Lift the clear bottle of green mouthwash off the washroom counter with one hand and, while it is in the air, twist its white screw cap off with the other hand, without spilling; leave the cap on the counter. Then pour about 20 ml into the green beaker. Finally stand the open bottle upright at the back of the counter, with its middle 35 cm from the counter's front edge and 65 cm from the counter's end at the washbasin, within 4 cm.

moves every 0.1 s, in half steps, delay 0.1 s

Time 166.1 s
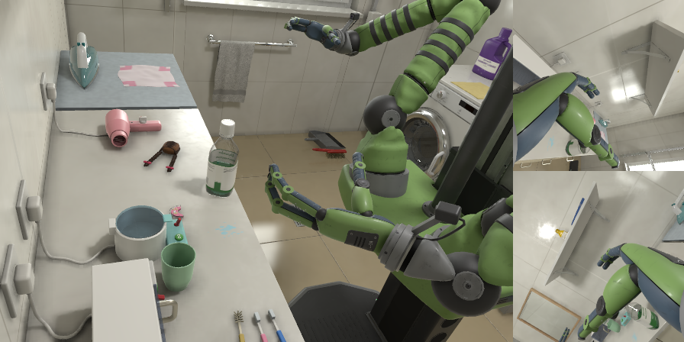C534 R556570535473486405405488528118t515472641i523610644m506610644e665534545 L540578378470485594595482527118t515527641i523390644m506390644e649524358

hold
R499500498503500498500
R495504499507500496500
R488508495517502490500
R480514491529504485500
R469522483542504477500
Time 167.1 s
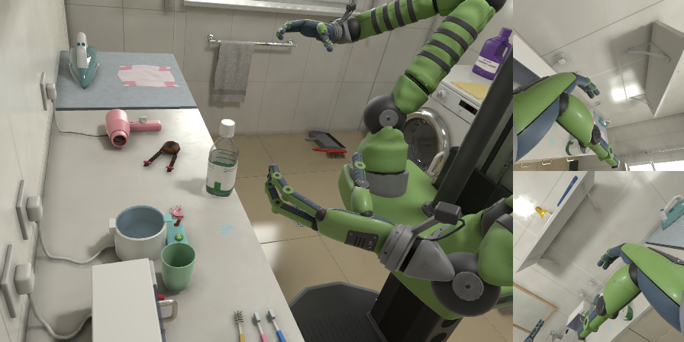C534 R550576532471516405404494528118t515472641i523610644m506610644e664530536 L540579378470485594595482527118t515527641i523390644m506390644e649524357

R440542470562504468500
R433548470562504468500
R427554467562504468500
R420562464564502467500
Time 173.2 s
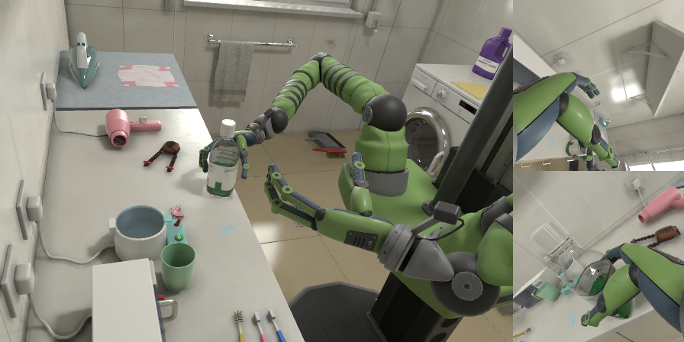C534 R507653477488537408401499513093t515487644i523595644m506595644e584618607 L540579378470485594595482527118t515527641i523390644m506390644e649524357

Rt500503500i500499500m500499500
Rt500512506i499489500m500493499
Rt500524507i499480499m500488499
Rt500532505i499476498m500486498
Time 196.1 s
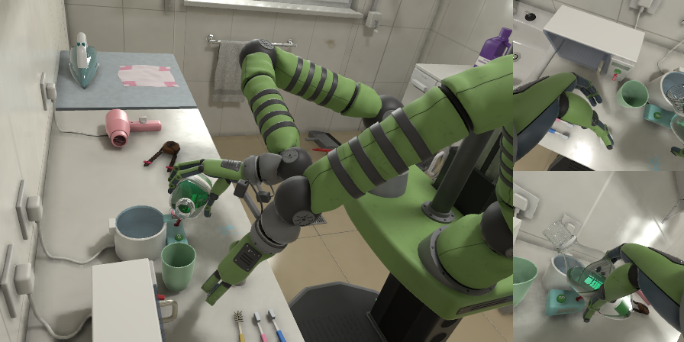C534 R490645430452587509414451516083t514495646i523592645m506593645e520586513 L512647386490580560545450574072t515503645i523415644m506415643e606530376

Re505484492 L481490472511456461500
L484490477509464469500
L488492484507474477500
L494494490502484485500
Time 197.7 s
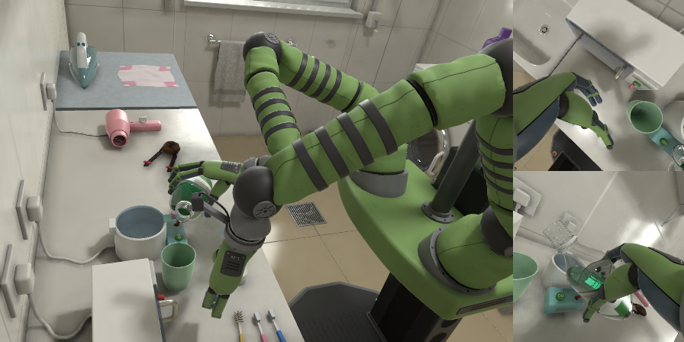C534 R490645431452587513414450514083t515494646i523592645m506593645e522580510 L508645380493578562509438578072t515503645i523415644m506415643e597535381

R502496499517500501500e514468469
R502496499519502500500e514472464
R502498499517500501500e515472466
R502498499516500500500e516474467
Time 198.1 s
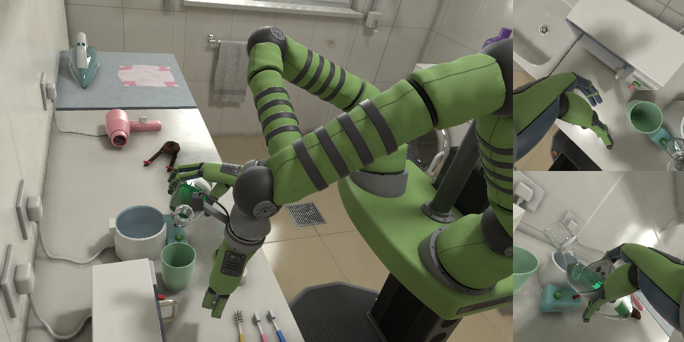C534 R490645431451585520415449510083t515494646i523592645m506593645e524576506 L508645380493578562509438578072t515503645i523415644m506415643e597535381

R502500499514500501500e515474470
R502500496513500499500e515476470
R502502496512500500500e513478471
R502502496512500500500e513480471
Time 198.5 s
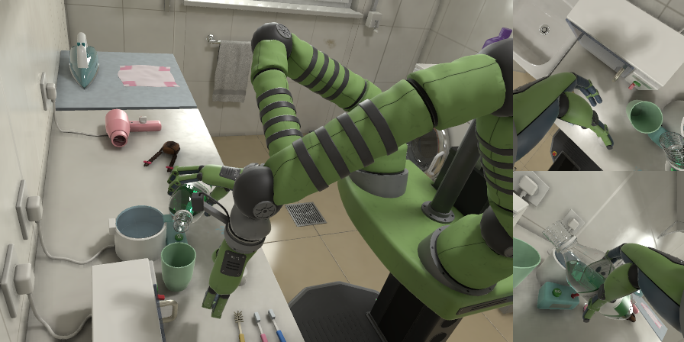C534 R490646431451583527415448506083t515494646i523592645m506593645e526572501 L508645380493578562509438578072t515503645i523415644m506415643e597535381

R503502498512500500500t501529504i499478497m500488497e513482471
R502500499510500501500e514482473
R502500499507500500500e513482476
R502498499507500500500e516480479
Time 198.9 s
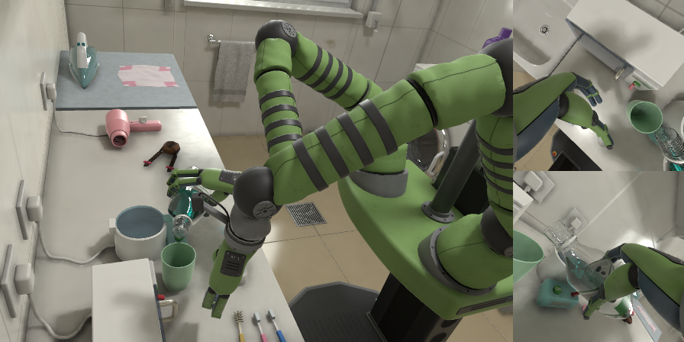C534 R490647431451581532415448502080t515499647i523594645m506594645e529568496 L508645380493578562509438578072t515503645i523415644m506415643e597535381

Re511484484
hold
hold
hold
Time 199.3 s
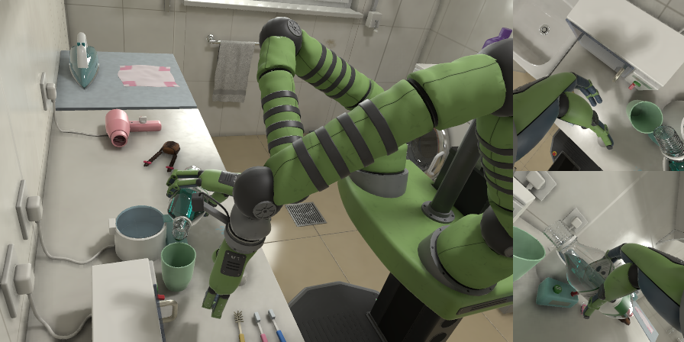C534 R490647431451581534415448501080t515499647i523594645m506594645e530566495 L508645380493578562509438578072t515503645i523415644m506415643e597535381

R503498501
hold
Re504496495
R505496501e509490492
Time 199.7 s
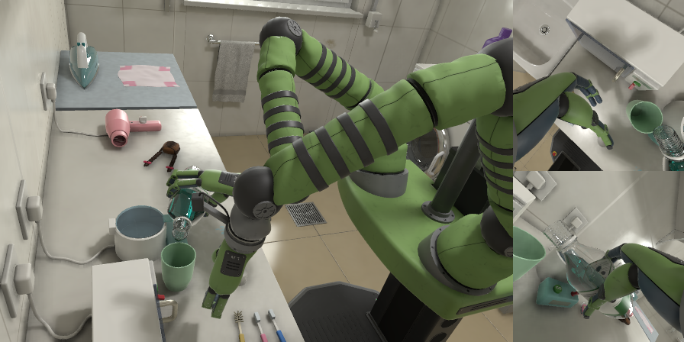C534 R490647431451581534415448501080t515499647i523594645m506594645e530566494 L508645380493578562509438578072t515503645i523415644m506415643e597534381

R505496501e509488492
hold
hold
hold
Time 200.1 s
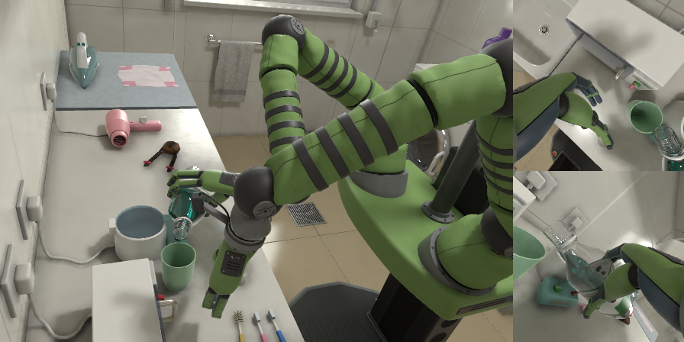C534 R490647431451581534415448501080t515499647i523594645m506594645e532564494 L508645380493578562509438578072t515503645i523415644m506415643e597535381

R503496501502500499500e506494494
R503494501503500501500e508488490
Re510488489
hold
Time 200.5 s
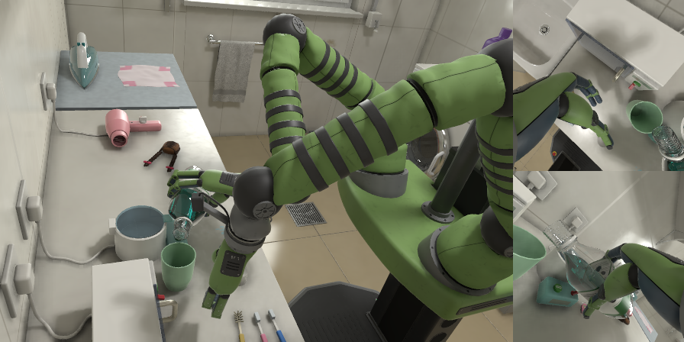C534 R490647431451580534415448501080t515499647i523594645m506594645e532563493 L508645380493578562509438578072t515503645i523415644m506415643e597535381

hold
hold
hold
hold
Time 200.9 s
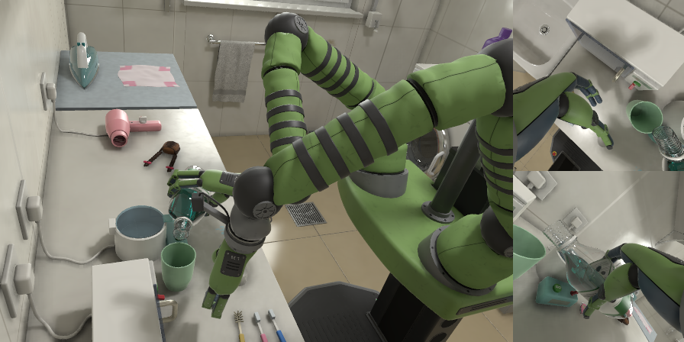C534 R490647431451580535415448501080t515499647i523594645m506594645e533562492 L508645380493578562509438578072t515503645i523415644m506415643e597535381

R502494499502500499500
hold
hold
hold
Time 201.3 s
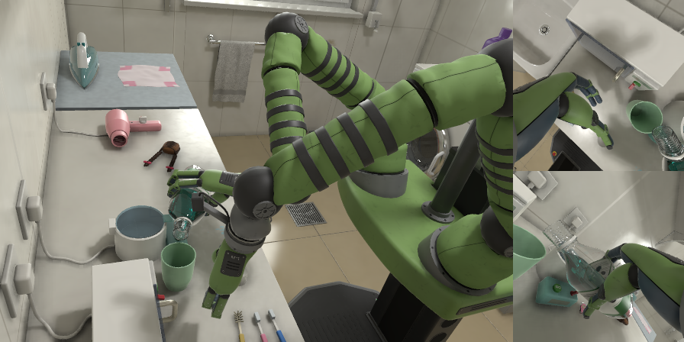C534 R490646431452580535414448500080t515499647i523594645m506594645e533562492 L508645380493578562509438578072t515503645i523415644m506415643e597535381

hold
R501494502501500502500
R501494502503500501500
hold
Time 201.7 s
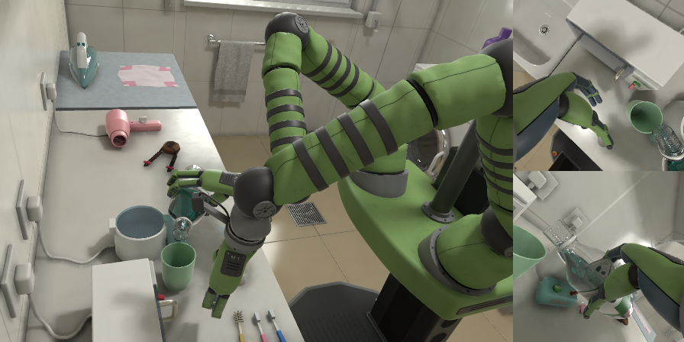C534 R490646431451580536415448500080t515499647i523594645m506594645e533562492 L508645380493578562509438578072t515503645i523415644m506415643e597535381

hold
hold
R503494501
R503494501503500501500
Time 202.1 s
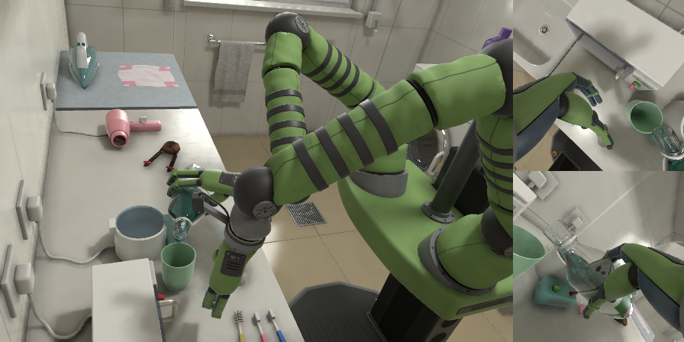C534 R490646431452580536415448500080t515499647i523594645m506594645e533562492 L508645380493578562509438578072t515503645i523415644m506415643e597535381

hold
hold
hold
R503494501
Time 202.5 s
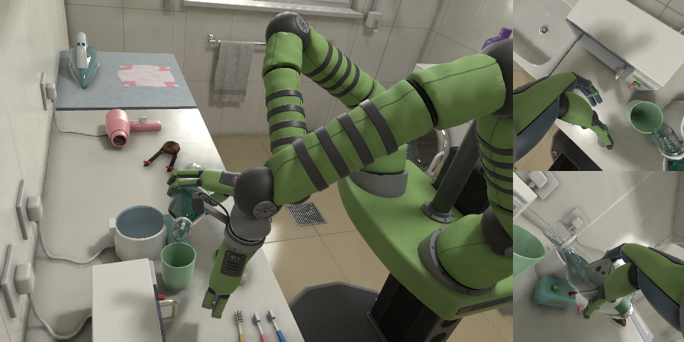C534 R490646431451579537415448499080t515499647i523594645m506594645e533562491 L508645380493578562509438578072t515503645i523415644m506415643e597535381

Re508490493
hold
hold
hold
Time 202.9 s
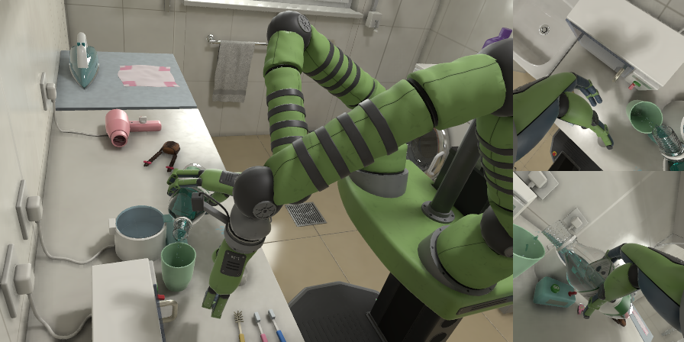C534 R490645431451579537415448499080t515499647i523594645m506594645e534561491 L508645380493578562509438578072t515503645i523415644m506415643e597535381

hold
hold
hold
hold
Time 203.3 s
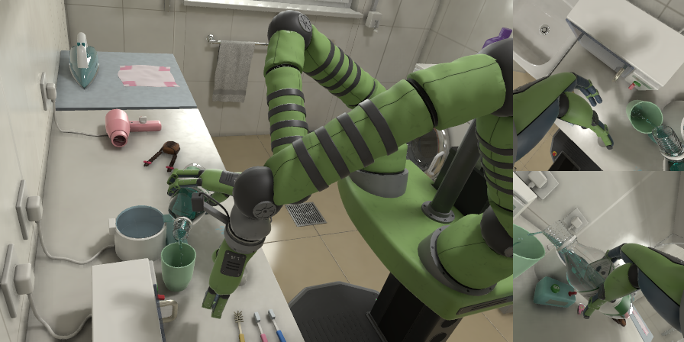C534 R490645431451579537415448499080t515499647i523594645m506594645e534561491 L508645380493578562509438578072t515503645i523415644m506415643e597535381

hold
hold
hold
R503494501503500501500
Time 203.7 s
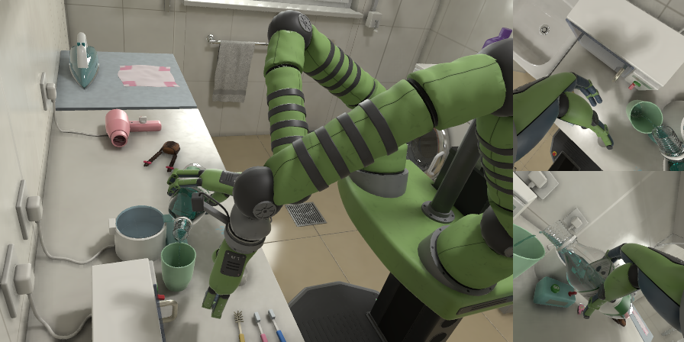C534 R490645431451579537415448499080t515499647i523594645m506594645e534561491 L508645380493578562509438578072t515503645i523415644m506415643e597535381

hold
hold
hold
R501496502
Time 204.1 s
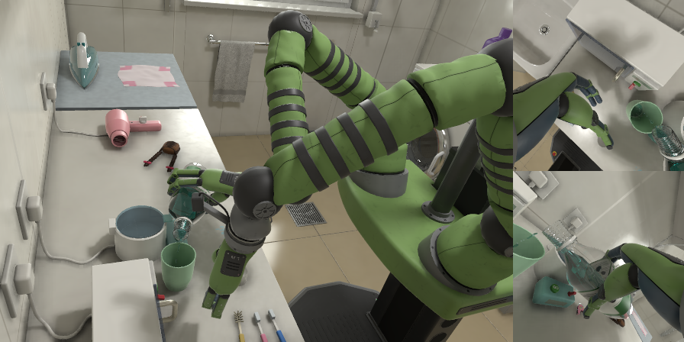C534 R490645431451579538415448498080t515499647i523594645m506594645e535560490 L508645380493578562509438578072t515503645i523415644m506415643e597534381

hold
hold
hold
hold
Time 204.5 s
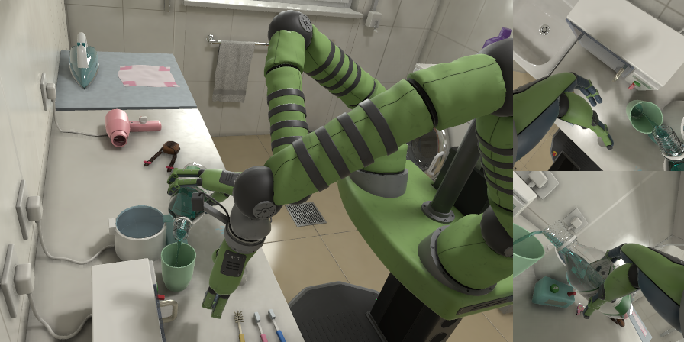C534 R490645431451579538415448498080t515499647i523594645m506594645e535560490 L508645380493578562509438578072t515503645i523415644m506415643e597535381

hold
hold
hold
hold
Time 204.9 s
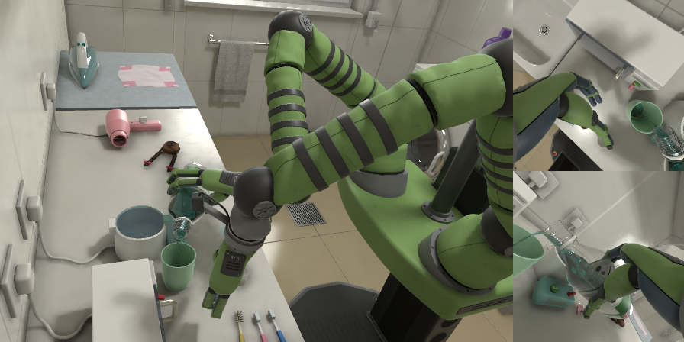C534 R490645431451579538415448498080t515499647i523594645m506594645e535560490 L508645380493578562509438578072t515503645i523415644m506415643e597535381

hold
R503500501493500500500
R504504502487500501500
R502508503481500500500
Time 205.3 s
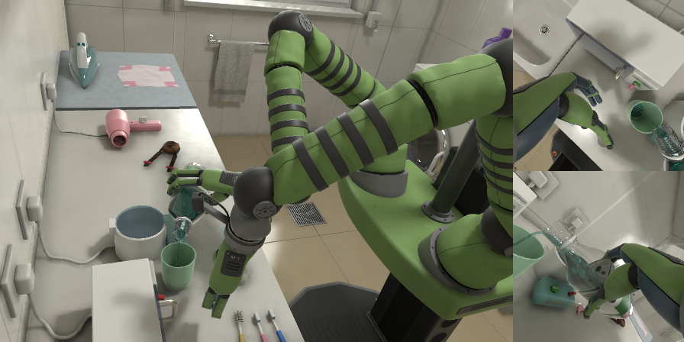C534 R490645431451579537415448499080t515499647i523594645m506594645e535560490 L508645380493578562509438578072t515503645i523415644m506415643e597535381

R503508505479500501500
R502506503
R502502503491500501500
hold
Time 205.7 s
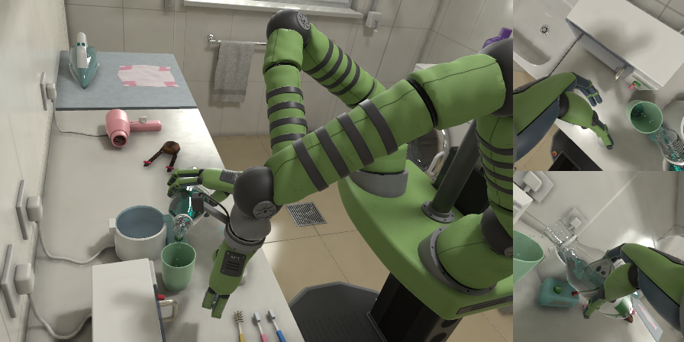C534 R490647431451582529415448504080t515499647i523594645m506594645e534560493 L508645380493578562509438578072t515503645i523415644m506415643e597535381

hold
hold
hold
hold
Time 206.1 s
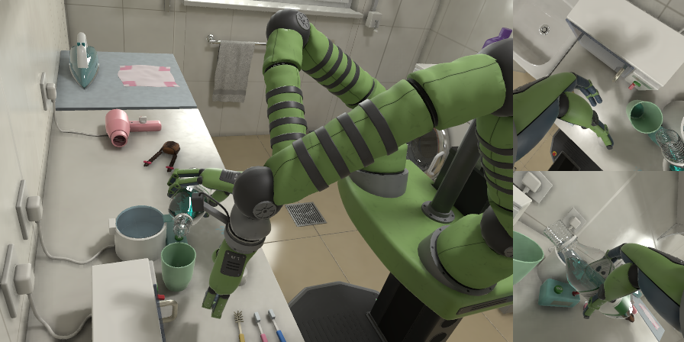C534 R490647431451583529415448505080t515499647i523594645m506594645e534560494 L508645380493578562509438578072t515503645i523415644m506415643e597535381

hold
hold
hold
hold
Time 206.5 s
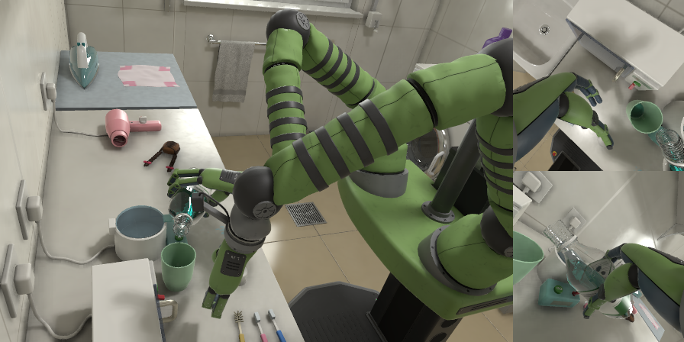C534 R490647431451582529415448505080t515499647i523594645m506594645e534560494 L508645380493578562509438578072t515503645i523415644m506415643e597535381

hold
hold
hold
hold
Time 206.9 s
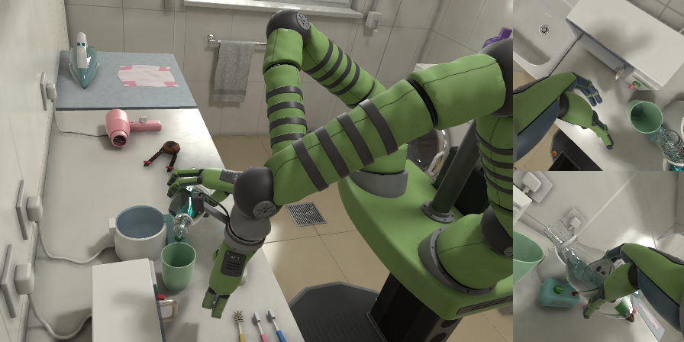C534 R490647431451582529415448505080t515499647i523594645m506594645e534560494 L508645380493578562509438578072t515503645i523415644m506415643e597535381

hold
hold
hold
R503496501498500501500 L503494501
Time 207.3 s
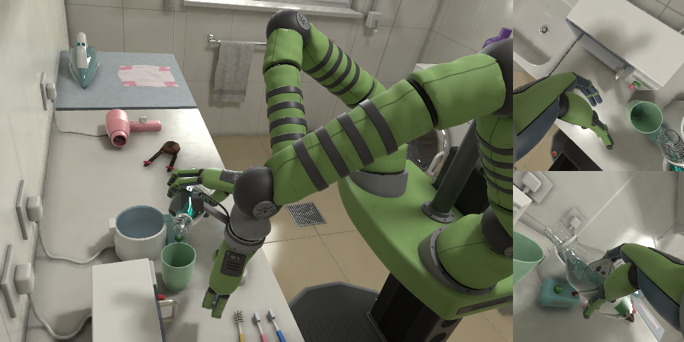C534 R490647431451582529415448505080t515499647i523594645m506594645e534560494 L508645380493578562509438578072t515503645i523415644m506415643e597535381

R503494501494500501500 L503490501
R503492501488500500500 L503480501
R502490503482500501500 L503472501
R502488503477500500500 L504462500
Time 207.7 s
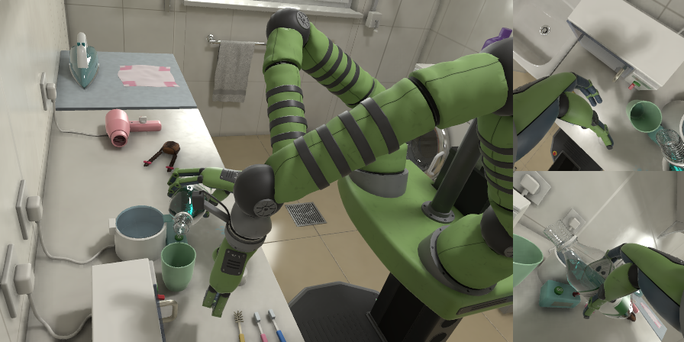C534 R490647431451583526415448506080t515499647i523594645m506594645e534560495 L508643380493578563509438578072t515503645i523415644m506415643e597534381

R502484503470500501500 L508454498
R503480501463500501500 L514448492
R503476501457500502500 L522444487
R503472498453500503500 L532446479
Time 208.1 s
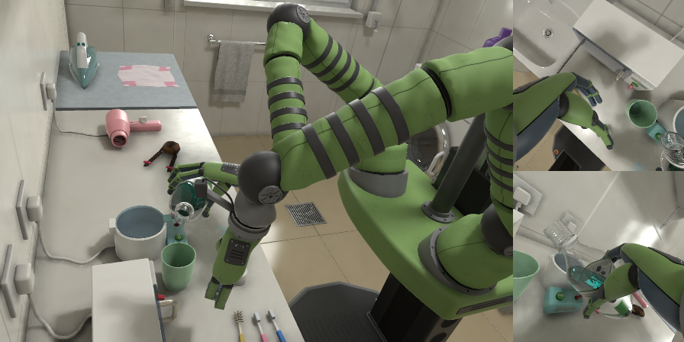C534 R490645430451586512415450515080t515499647i523594645m506594645e534558500 L509637380493578562509438578072t515503645i523415644m506415643e600532381

R501468495450500502500e501492560 L540450474
R500466496450500502500 L548454467
R493466497450500502500 L553458464
R484468505450500502500 L555462463
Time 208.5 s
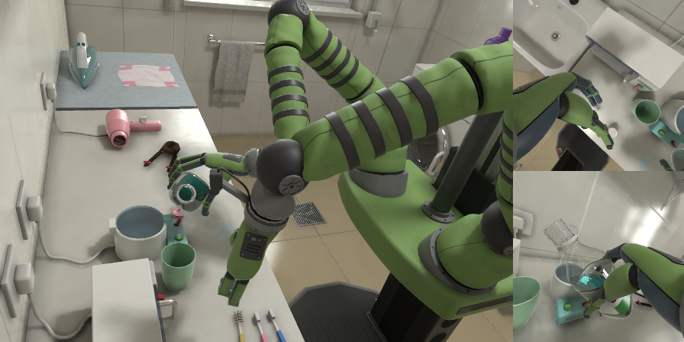C534 R490641428450586489415454527080t515499647i523594645m506594645e534557509 L515629376493578562509438578072t515503645i523415644m506415643e607528379

R470470513448500503500 L553466464
R454474528449504505500 L546470468
R437480540449506505500e499516580 L538476473
R422484553450510506500e497524585 L528482481
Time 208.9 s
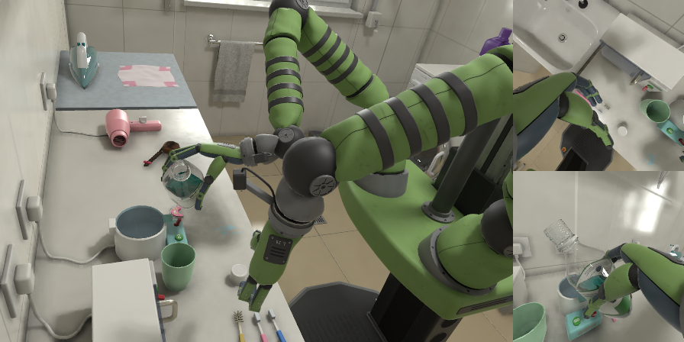C534 R483636430448578465417463541080t515499647i523594645m506594645e535556522 L523624370493578562509438578072t515503645i523415644m506415643e617525375

R411488562450510506500 L521486488
R404490569450510506500 L513492495
R400492571450510506500
R398496572452510505500
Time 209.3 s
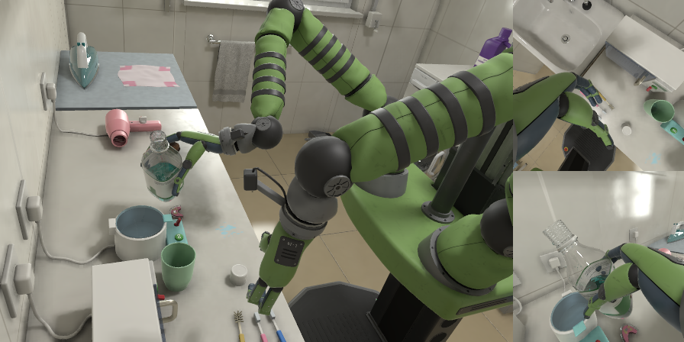C534 R471635437445567450420473553080t514499647i523594645m506594645e535560532 L525622368493578562509438578072t515503645i523415644m506415643e619524374

R398498572454510504500e492554577
R397500570461508505500
R397502570468506505500
R397506570475504505500
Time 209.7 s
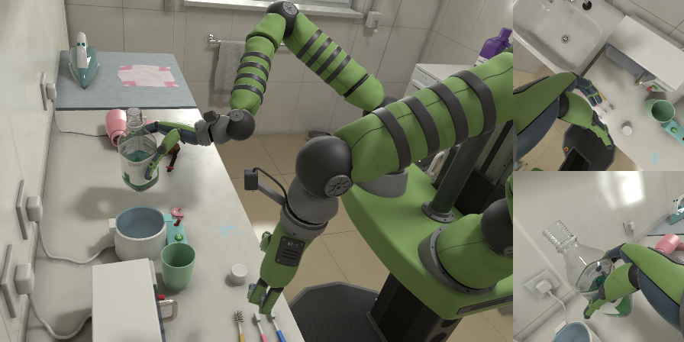C534 R454634447441552439423485562080t514499647i523594645m506595645e534566544 L526622368493578562509438578072t515503645i523415644m506415643e619524374

R399508569479504503500
R408516564479506503500
R419524555480506502500t503525502i499476497
R435534543485504502500e484566524
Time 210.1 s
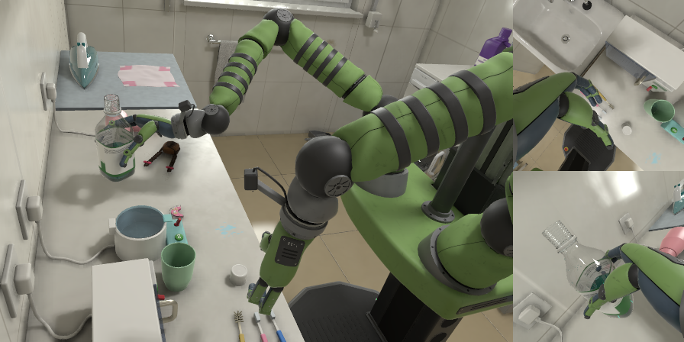C534 R438635457439544434424491565080t514500647i523594645m506595645e533573551 L526622368493578562509438578072t515503645i523415644m506415643e619524374

R450538534
R469540523
R482538513
R492532507
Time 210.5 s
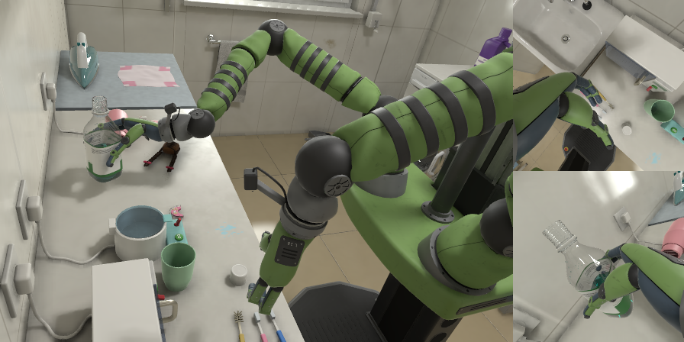C534 R430642462438540433425495566080t515500647i523595645m506595645e531584555 L526622368493578562509438578072t515503645i523415644m506415643e620524374

R498524501
R501512502
R503504501
hold
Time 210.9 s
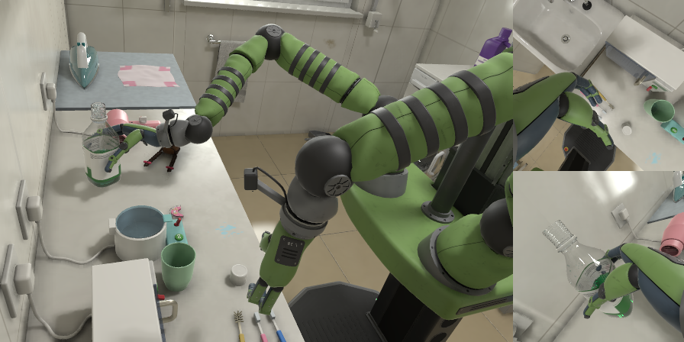C534 R429646462438540433425495566080t515500647i523595645m506595645e530586555 L526622368493578562509438578072t515503645i523415644m506415643e620524374

hold
hold
hold
hold
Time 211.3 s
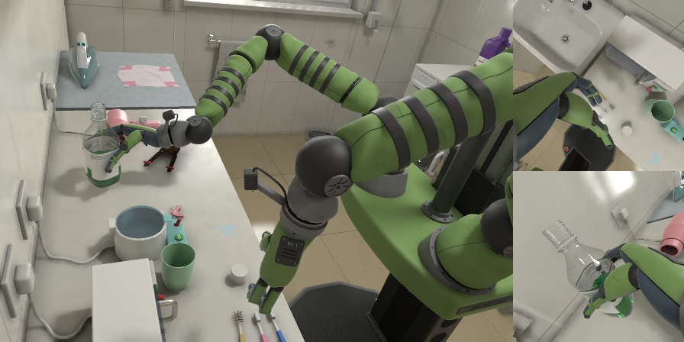C534 R429646462437540433425495566080t515500647i523595645m506595645e530586555 L526622368493578562509438578072t515503645i523415644m506415643e620524374

R502502499
R502508499
R503518501
R504526500501498502500
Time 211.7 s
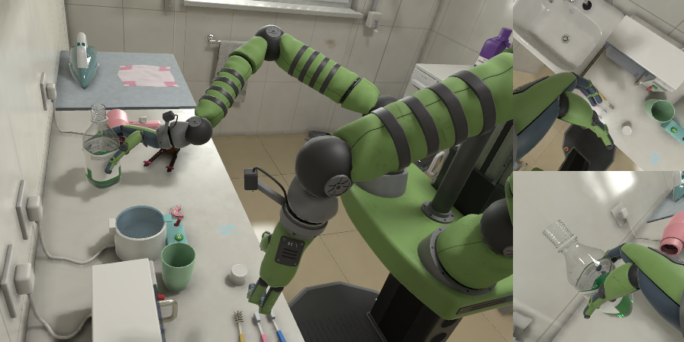C534 R429647462437540433425495566080t515500647i523595645m506595645e530587555 L526622368493578562509438578072t515503645i523415644m506415643e620524374

R504528500
R504526500
R503520501
R503514501
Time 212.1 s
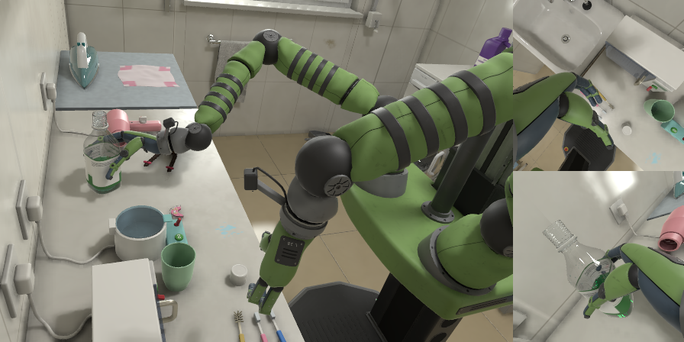C534 R430651462438539432425494566080t515500647i523595645m506595645e529590555 L526622368493578562509438578072t515503645i523415644m506415643e620524374

hold
hold
hold
hold
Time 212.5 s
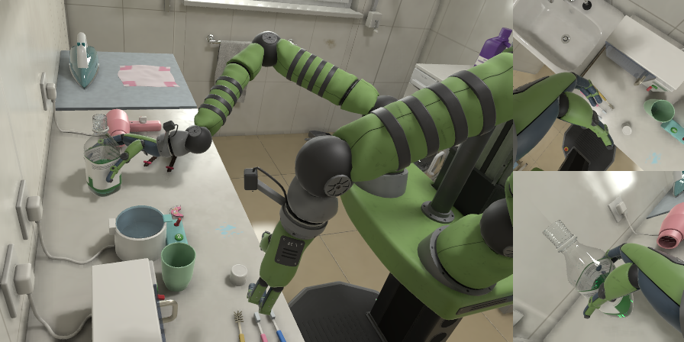C534 R430653462438539432425494566080t515500647i523595645m506595645e528592555 L526622368493578562509438578072t515503645i523415644m506415643e620524374

R502498499t501512502i499487499m500492499
Rt500499500i500500499m500499500
Rt500499501i500501500m500501500
Rt501502500i500501500m500501500
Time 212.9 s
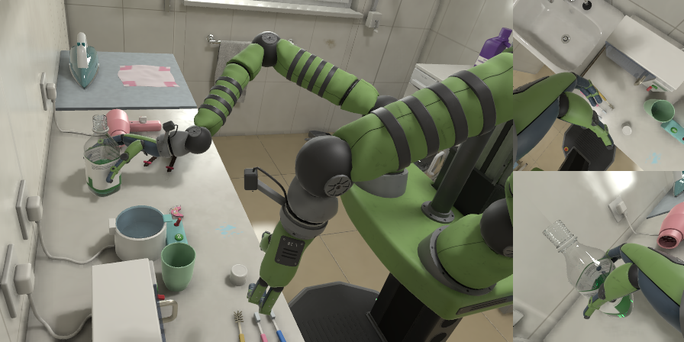C534 R429653462438539432425494566084t515498647i523597644m506597645e528592555 L526622368493578562509438578072t515503645i523415644m506415643e620524374

Rt500499499i500502501m500502500
Rt500500499i500502500m500503500
Rt500487498i500509500m500509499
Rt501481496i500509499m500509499
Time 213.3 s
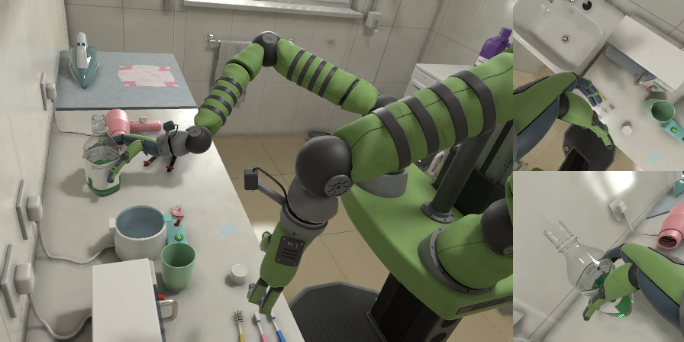C534 R430653462438539432425494566091t515495646i523601645m506601645e528592555 L526622368493578562509438578072t515503645i523415644m506415643e619524374

Rt501477494m500506499
Rt500488497i500501500
Ri500499500
hold
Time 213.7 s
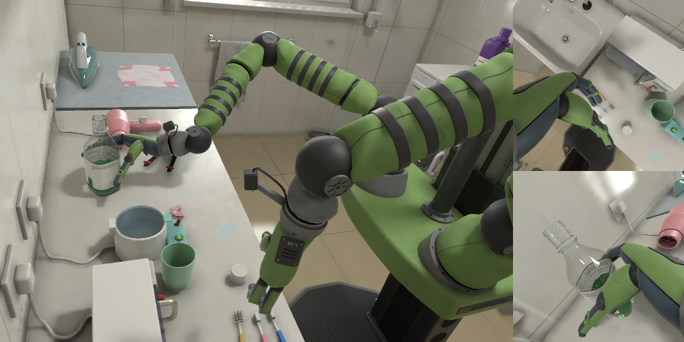C534 R430653462438540432425494566117t515476642i523607644m506607644e528592555 L526622368493578562509438578072t515503645i523415644m506415643e619524374

hold
hold
R505496501t500497499i500504500m500503500
R509494507
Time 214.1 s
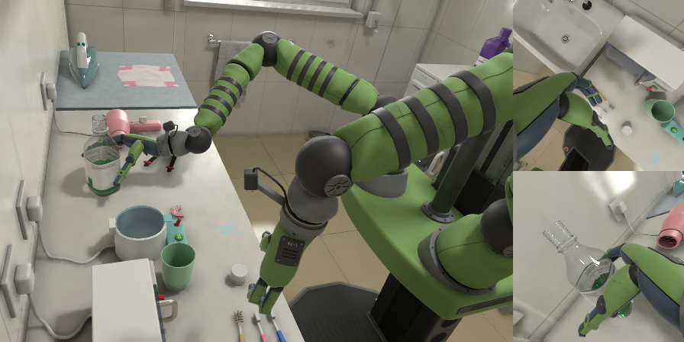C534 R430653462438540432425494566116t515476642i523607644m506607644e528592555 L526622368493578562509438578072t515503645i523415644m506415643e619524374

R517488518t500497499
R528480528
R540474539
R550468549e538464547
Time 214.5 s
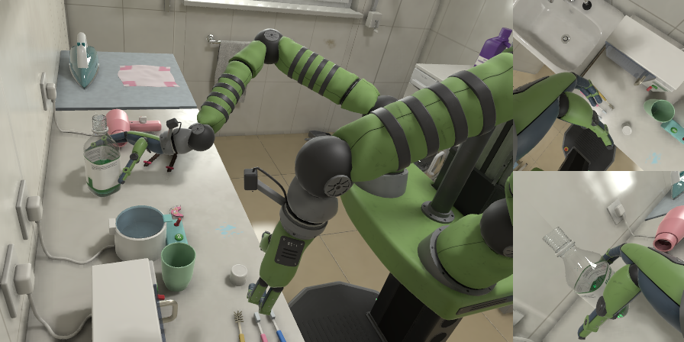C534 R432652465438540432425494566118t515473641i523610644m506610644e529590556 L526622368493578562509438578072t515503645i523415644m506415643e619524374

R554462556
R556456560
R557446561
R559434560
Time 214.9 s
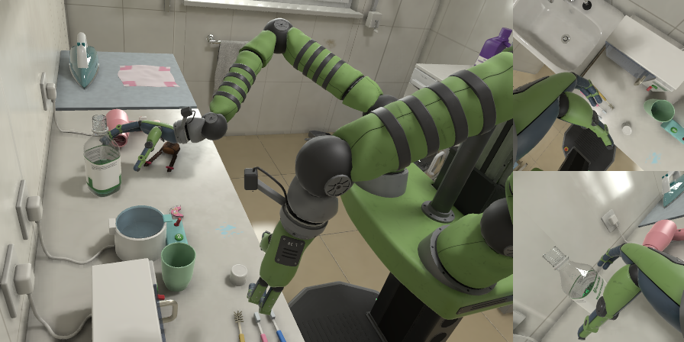C534 R441645474438540433425494566118t515472641i523610644m506610644e538581566 L526622368493578562509438578072t515503645i523415644m506415643e619524374

R555424558
R552422553
R542430543
R533446532e551448516
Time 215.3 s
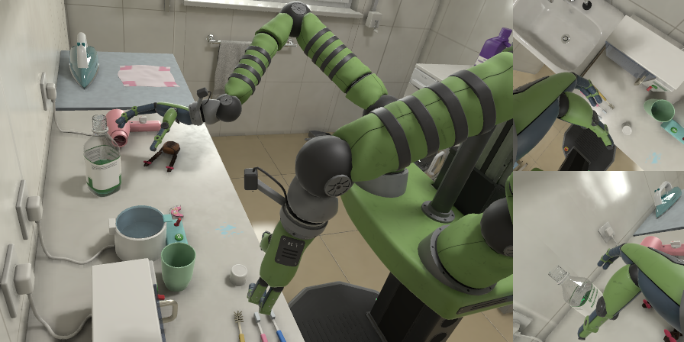C534 R448635482438539433425494566118t515472641i523610644m506610644e547571570 L526622368493578562509438578072t515503645i523415644m506415643e619524374

R521464520
hold
R507490503
hold
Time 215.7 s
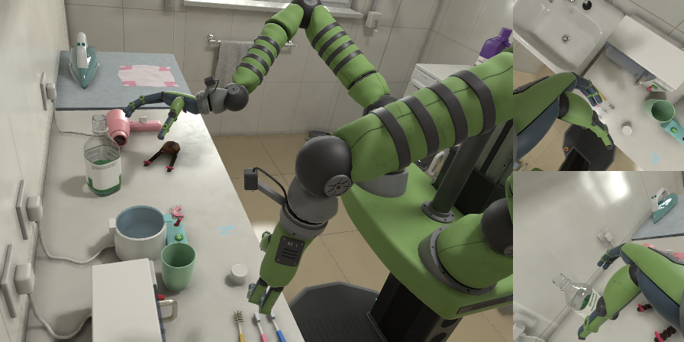C534 R451630486438540432425494566118t515472641i523610644m506610644e554564572 L526622368493578562509438578072t515503645i523415644m506415643e619524374

hold
hold
hold
hold
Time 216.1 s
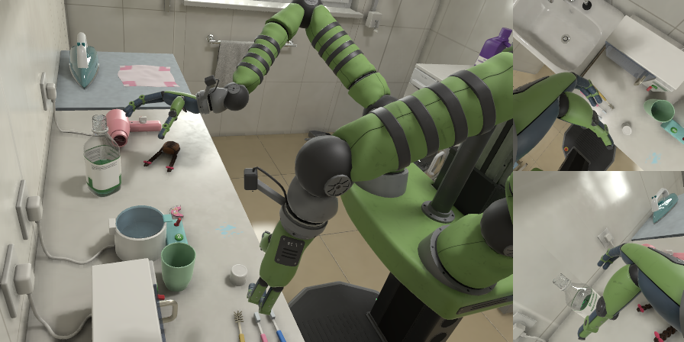C534 R451630486438540432425494566118t515472641i523610644m506610644e554564572 L526622368493578562509438578072t515503645i523415644m506415643e619524374

hold
hold
hold
hold
